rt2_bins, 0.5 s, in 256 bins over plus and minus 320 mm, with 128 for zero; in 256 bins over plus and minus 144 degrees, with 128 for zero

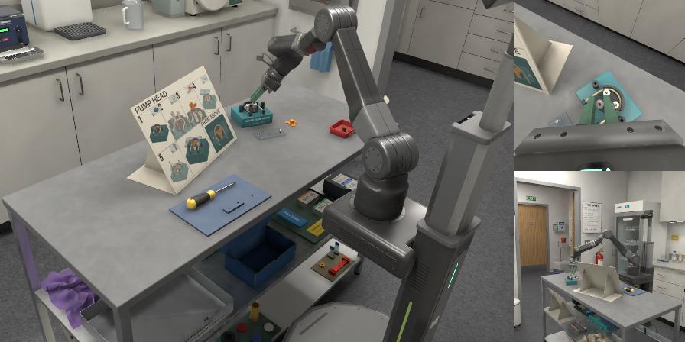R 757 -129 107, 42 39 -82, 68 -73 0, 15. Base. Camera -496 1096 901, 59 -60 -54, -68 -73 6

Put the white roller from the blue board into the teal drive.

0 128 128 123 128 128 128 254 128 128 128
